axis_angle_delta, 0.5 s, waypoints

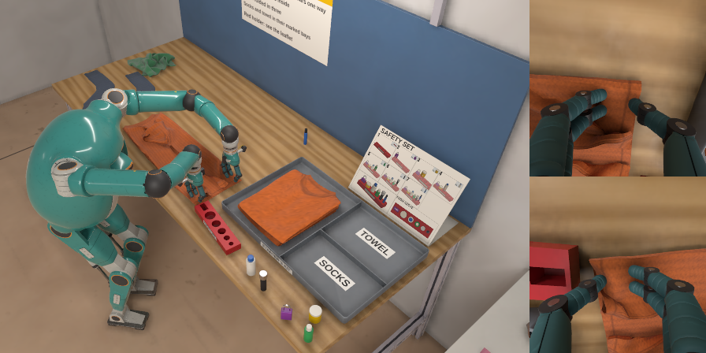R 433 13 24, -2 2 -100, -72 70 3, 28, tips 0 -23 145, 12 21 147, -12 22 147. L 563 148 23, 0 1 -100, 73 -69 -1, 27, tips 0 22 146, 12 -22 147, -12 -22 147. Base. Camera 877 -1422 1488, -8 73 -68, 99 10 -1

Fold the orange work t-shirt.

right position: 0.0 0.0 -0.6; gripper: 2.8; thumb: 0.0 0.0 0.0; index: 0.0 0.0 0.0; middle: 0.0 0.0 0.0
left position: 0.0 0.0 -0.5; gripper: 2.8; thumb: 0.0 0.1 0.0; index: 0.0 -0.1 0.0; middle: 0.0 0.1 0.0
base: 0.0 0.0 0.0
